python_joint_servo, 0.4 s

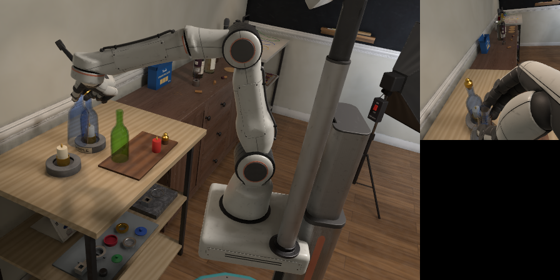R joints -5 8 102 -81 80 131, 665 -154 334, 60 -27 -76, -39 -92 2, 19, tips 21 44 176, 33 86 178, 9 84 178, -14 60 80, -31 60 72. Torso joints 520. Base. Camera 154 960 864, 4 -87 -49, -99 -11 11
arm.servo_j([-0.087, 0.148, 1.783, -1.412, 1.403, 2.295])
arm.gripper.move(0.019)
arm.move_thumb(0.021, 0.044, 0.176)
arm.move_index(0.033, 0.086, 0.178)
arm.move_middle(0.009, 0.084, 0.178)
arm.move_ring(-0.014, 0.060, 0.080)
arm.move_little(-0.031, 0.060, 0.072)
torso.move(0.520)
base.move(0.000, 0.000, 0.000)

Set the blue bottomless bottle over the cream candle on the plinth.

arm.servo_j([-0.067, 0.251, 1.678, -1.435, 1.318, 2.342])
arm.gripper.move(0.004)
arm.move_thumb(0.024, 0.065, 0.169)
arm.move_index(0.031, 0.075, 0.174)
arm.move_middle(0.008, 0.073, 0.174)
arm.move_little(-0.031, 0.059, 0.072)
